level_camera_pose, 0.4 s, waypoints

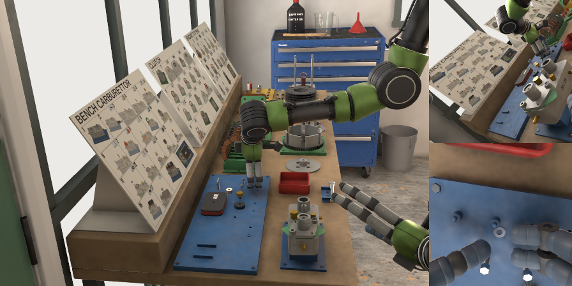R 72 599 1178, -1 100 5, 6 5 -100, 15, tips 0 -17 129, 12 16 131, -12 16 131. L 236 445 735, -56 -6 82, 50 76 40, 126, tips 0 75 145, 12 -74 147, -12 -74 147. Base. Camera 608, -2 37 93, 100 6 0
R518650545499600505506505400015t500500500i500500500m500500500 L559611434444494582550576540126t500500500i500500500m500500500 B500500500

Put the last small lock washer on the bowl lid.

R518652544500600506507506400016 L559611434444495582551576540126 B500499500
